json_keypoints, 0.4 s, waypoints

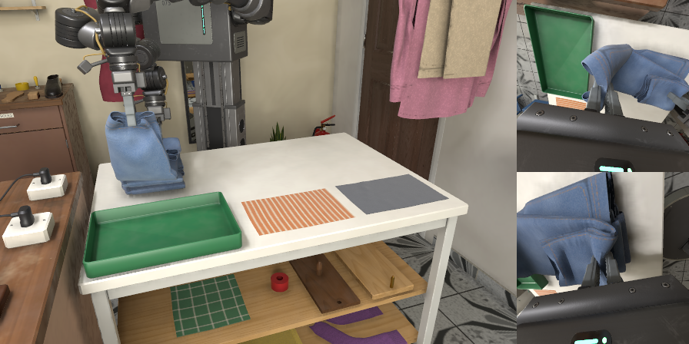R 443 41 900, 24 14 -96, -82 -51 -27, 12. L 687 137 1055, 8 5 -100, -85 -53 -10, 9. Base. Camera 1449 725 1313, -86 -30 -41, -32 95 -2
{"right": {"points": [414.8, 24.2, 1015.0, 456.2, 49.1, 904.0, 429.9, 32.7, 895.2]}, "left": {"points": [676.6, 130.1, 1173.9, 674.5, 129.0, 1053.1, 698.7, 144.1, 1056.0]}, "base": [0.0, 0.0, 0.000]}

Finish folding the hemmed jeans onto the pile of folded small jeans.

{"right": {"points": [415.1, 23.9, 1014.5, 454.2, 47.4, 902.7, 432.5, 34.0, 895.4]}, "left": {"points": [672.6, 126.7, 1168.9, 669.7, 124.9, 1048.3, 691.0, 138.2, 1050.2]}}
